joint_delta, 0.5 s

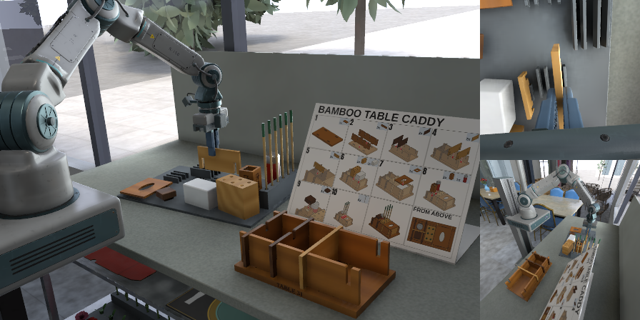R joints -32 57 -38 86 41 52 63, 641 89 914, 0 0 -100, 99 14 0, 7. Torso joints 599. Base. Camera -325 -913 1345, 69 65 -32, 66 -75 -7

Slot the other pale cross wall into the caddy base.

R494355463633437504362493 B500500500
